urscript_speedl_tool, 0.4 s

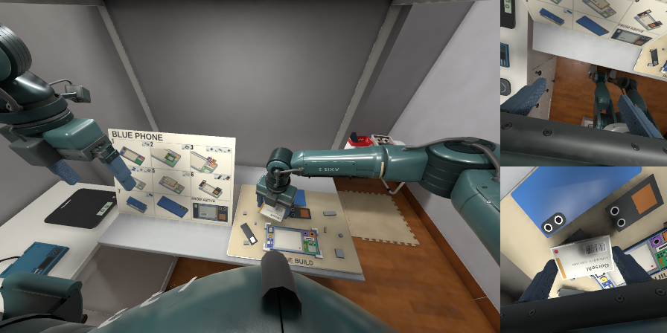R 76 487 314, 0 100 0, 88 0 -47, 84. L -289 237 216, 1 100 0, 99 -1 -12, 110. Base. Camera 543, 0 68 73, 100 0 0

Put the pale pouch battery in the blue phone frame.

speedl(in_tool([-0.029, 0.049, -0.011, -0.02, -0.01, 1.70]), a=5) # right
rq_move(69) # right
speedl(in_tool([0.000, 0.000, 0.000, 0.00, 0.00, 0.00]), a=5) # left
rq_move(0) # left
set_base([0.000, 0.000, 0.000])
